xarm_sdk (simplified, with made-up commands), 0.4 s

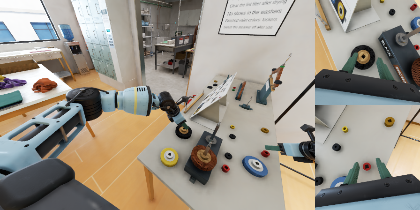R 689 -373 847, 53 22 -82, 37 -93 0, 48. L 641 66 879, 34 -45 -83, -79 -61 1, 55. Base. Camera 195 35 1323, 73 32 -60, 40 -92 0
right.set_servo_cartesian([688.7, -373.3, 847.4, -179.8, -35.3, 21.9])
right.set_gripper_position(369)
left.set_servo_cartesian([641.1, 65.8, 879.3, 179.6, -34.4, -52.4])
left.set_gripper_position(421)
base.move(0.0, 0.0, 0.0)

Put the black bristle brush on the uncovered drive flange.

right.set_servo_cartesian([688.5, -373.1, 847.7, -179.8, -35.3, 21.9])
left.set_servo_cartesian([656.1, 65.4, 864.3, 179.7, -34.6, -48.5])
